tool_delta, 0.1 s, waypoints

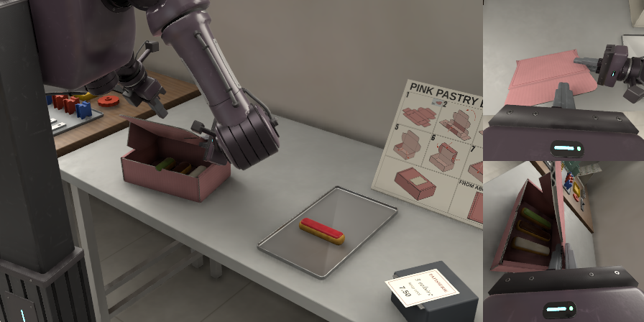R -112 701 1394, -46 41 79, 28 -78 56, 6. L -212 599 1360, 38 85 37, 70 0 -72, 0. Base. Camera 836, -1 48 88, 100 2 0

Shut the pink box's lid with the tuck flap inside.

R500500500500500501499 L479536522500499500502 B500500500
